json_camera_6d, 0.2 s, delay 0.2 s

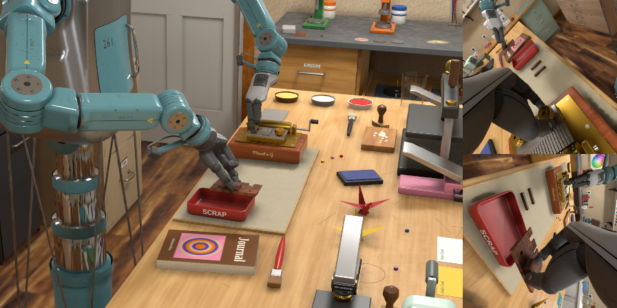R 4 58 1630, 52 84 12, 27 -29 92, 8, tips 16 30 124, 16 62 126, 7 45 63. L 61 -73 2008, -2 93 36, 24 -35 91, 12, tips 17 -29 124, 15 -66 125, 7 -45 69. Base. Camera 755, 2 -93 -36
{"right": {"position": [0.004, 0.058, 1.630], "rotation": [-0.809, 0.448, 0.381, 0.269, -0.294, 0.917], "gripper": 0.008, "thumb": [0.016, 0.030, 0.124], "index": [0.016, 0.062, 0.126], "middle": [0.007, 0.045, 0.063]}, "left": {"position": [0.061, -0.073, 2.008], "rotation": [-0.971, -0.110, 0.214, 0.239, -0.349, 0.906], "gripper": 0.012, "thumb": [0.017, -0.029, 0.124], "index": [0.015, -0.066, 0.125], "middle": [0.007, -0.045, 0.069]}, "base": [0.000, 0.000, 0.000]}

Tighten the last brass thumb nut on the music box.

{"right": {"position": [0.004, 0.057, 1.630], "rotation": [-0.809, 0.448, 0.381, 0.269, -0.294, 0.917], "gripper": 0.000, "thumb": [0.017, 0.046, 0.119], "index": [0.018, 0.046, 0.120], "middle": [0.007, 0.045, 0.063]}, "left": {"position": [0.060, -0.073, 2.008], "rotation": [-0.971, -0.110, 0.214, 0.240, -0.348, 0.906], "gripper": 0.000, "thumb": [0.012, -0.041, 0.121], "index": [0.019, -0.053, 0.122], "middle": [0.007, -0.045, 0.069]}, "base": [0.000, 0.000, 0.000]}
